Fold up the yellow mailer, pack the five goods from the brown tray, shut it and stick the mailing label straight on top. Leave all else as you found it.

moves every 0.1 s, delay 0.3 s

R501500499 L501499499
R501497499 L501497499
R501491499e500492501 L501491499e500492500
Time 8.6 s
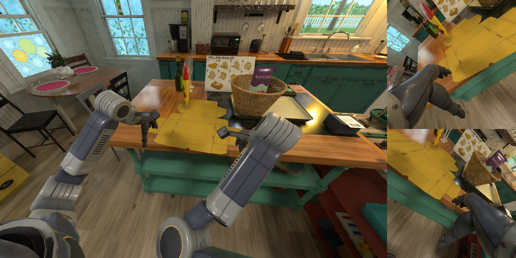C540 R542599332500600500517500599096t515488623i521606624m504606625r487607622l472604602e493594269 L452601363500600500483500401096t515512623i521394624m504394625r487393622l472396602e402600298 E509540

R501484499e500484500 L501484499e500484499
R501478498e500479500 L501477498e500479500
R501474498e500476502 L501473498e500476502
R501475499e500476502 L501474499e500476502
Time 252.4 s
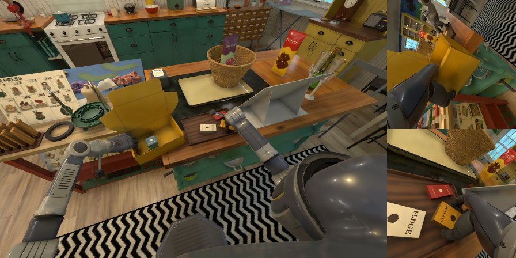C552 R550655380502600506536494593057t515509625i524580625m506580625r490541566l479539559e580620285 L420654344500590544408517465003t511463621i521444624m505445626r487445622l471444610e397619239 E483551

Rt501517498i499493499m500492498r500500497l500500497
Rt501518498i499492499
Rt501518498i499490499m500490498r500500497l501500498
Rr500500497l501501498
R500498499l501501498
R500484498r500500497l500500498
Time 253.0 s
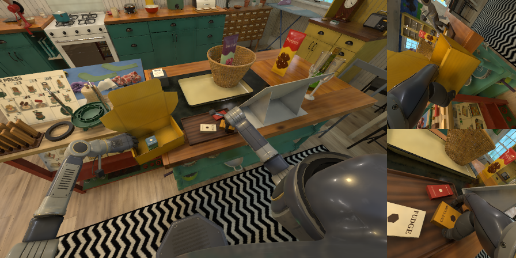C552 R550655380502600506536494593053t515511625i524579626m506579625r490540562l479539556e580620285 L420654344500590544408517465003t511463621i521444624m505445626r487445622l471444610e397619239 E483551

R500467497l500500498
R500460496
R497461496500499500500r499501498l500501498e508485517
R491467495500497500500e506485518
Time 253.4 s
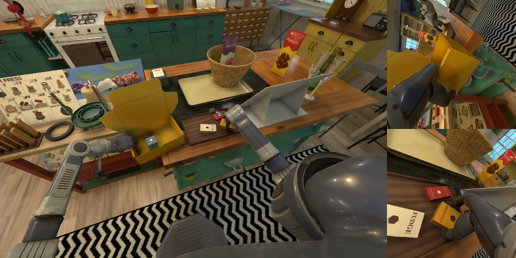C552 R550647379502600506536494593053t515511625i524579626m506579625r491540559l479540554e581619287 L420654344500590544408517465003t511463621i521444624m505445626r487445622l471444610e397619239 E483551

R482475494500495500500e502488517
R468486492500491500500t501518498r500501498l500501499e496492516
R456494490500487500500e491495515
R450498488500486500500e487497515
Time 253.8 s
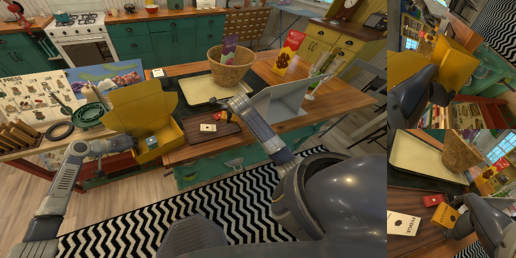C552 R547634378502600506533493594053t515511625i524578626m506579625r490541557l479541552e584615291 L420654344500590545408517465003t511463621i521444624m505445626r487445622l471444610e397619239 E483551

R449499488500485500500e486496517
R449500488500485500500e485495518
R449499489500486501500e483494519
R449499489500486501500e482493519
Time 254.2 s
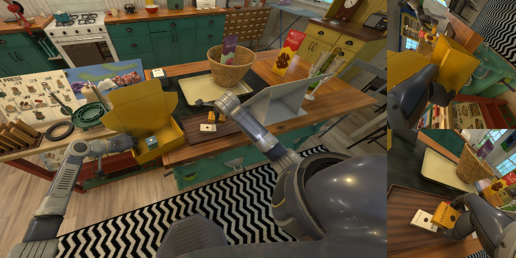C552 R527631374501600507514493599053t515511625i524578626m506579625r490542556l478542551e580613297 L420654344500590544408517465003t511463621i521444624m505445626r487445622l471444610e397619239 E483551

R450500489500485500500e480493519
R450500488501485500500e479492519
R449499488500485501500e477491519
R449499488500485501500e475490518
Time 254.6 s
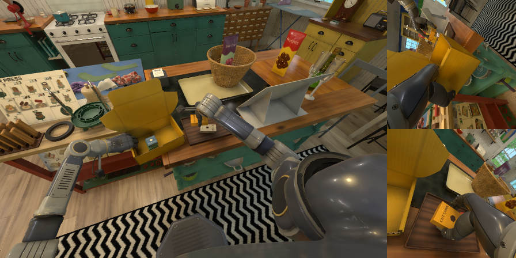C552 R501630369499600506488494599053t516511625i524578626m506579625r490542556l478542551e571611307 L420654344500590544408517465003t511463621i521444624m505445626r487445622l471444610e397619239 E483551

R450499489500485501500e473489517
R450500489500485501500e472489515
R452501489501486500500e472489513
R464509491501490500500e479495507
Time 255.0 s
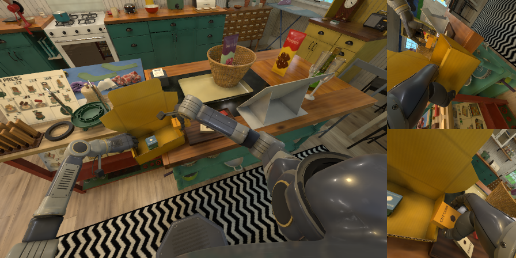C552 R480630365498600506468494595053t516511625i524578626m506579625r490542556l478542551e563608313 L420654344500590544408517465003t511463621i521444624m505445626r487445622l471444610e397619239 E483551

R478520494500494501500e488502500 L501500499
R491530497500497501500
R499535499
R502536499 Lt500479491r501503499l501503499
